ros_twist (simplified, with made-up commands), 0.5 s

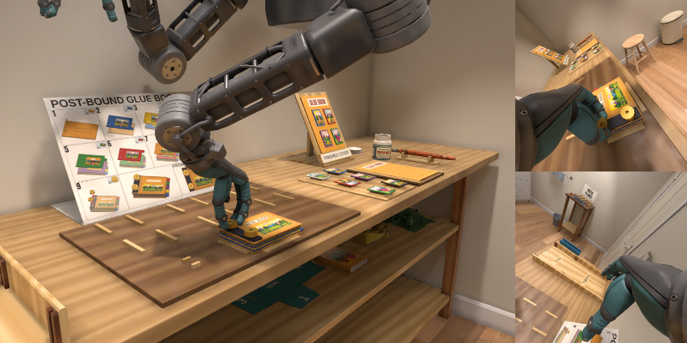R 506 -214 432, 0 0 -100, 100 0 0, 96, tips 15 -12 123, 21 106 124, 4 106 125, -13 107 122. L 381 53 51, 0 0 -100, 99 11 0, 19, tips 16 -30 124, 24 -64 125, 7 -65 125, -10 -43 56. Base. Camera 883 596 333, -71 -67 -24, -69 73 0

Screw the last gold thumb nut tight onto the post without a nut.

right_twist: {linear: {x: 0.000, y: 0.000, z: 0.000}, angular: {x: 0.00, y: 0.00, z: 0.00}}
right_gripper: {position: 0.096}
right_thumb: {thumb_x: 0.000, thumb_y: 0.000, thumb_z: 0.000}
right_index: {index_x: 0.000, index_y: 0.000, index_z: 0.000}
right_middle: {middle_x: 0.000, middle_y: 0.000, middle_z: 0.000}
right_ring: {ring_x: 0.000, ring_y: 0.000, ring_z: 0.000}
left_twist: {linear: {x: -0.002, y: 0.003, z: 0.008}, angular: {x: 0.00, y: -0.01, z: 1.55}}
left_gripper: {position: 0.034}
left_thumb: {thumb_x: -0.001, thumb_y: 0.015, thumb_z: 0.001}
left_index: {index_x: 0.000, index_y: -0.013, index_z: 0.000}
left_middle: {middle_x: 0.000, middle_y: -0.012, middle_z: 0.000}
left_ring: {ring_x: 0.000, ring_y: 0.007, ring_z: 0.015}
cmd_vel: {linear: {x: 0.000, y: 0.000}, angular: {z: 0.000}}
